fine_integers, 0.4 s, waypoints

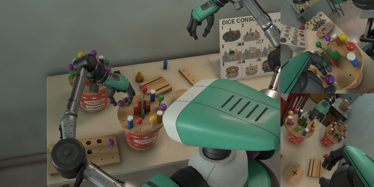R 479 -370 357, -1 0 -100, 49 87 -1, 22, tips 15 28 125, 24 65 126, 7 65 126, -10 40 66, -22 40 59. L 511 10 217, -6 1 -100, 51 86 -2, 30, tips 15 -24 124, 24 -69 125, 6 -70 125, -10 -42 59, -22 -41 53. Base. Camera -137 486 1126, 51 -45 -73, -66 -75 0
47860,-37002,35705,-8017,-30296,103,2219,1513,2806,12461,2386,6503,12556,671,6547,12566,-1003,3981,6629,-2169,3959,5913,51083,1023,21704,-8208,-29682,135,3025,1479,-2430,12381,2435,-6939,12501,602,-6971,12500,-983,-4157,5905,-2177,-4055,5334,0,0,0

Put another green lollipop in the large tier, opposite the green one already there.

47846,-37008,35704,-8016,-30295,102,2221,1510,2814,12461,2383,6506,12554,669,6504,12568,-1005,3982,6629,-2104,3967,5867,51101,1019,22083,-8207,-29682,129,3208,1487,-2339,12382,2336,-7029,12496,600,-7066,12499,-977,-4058,6474,-2104,-3901,5850,-4,-1,0
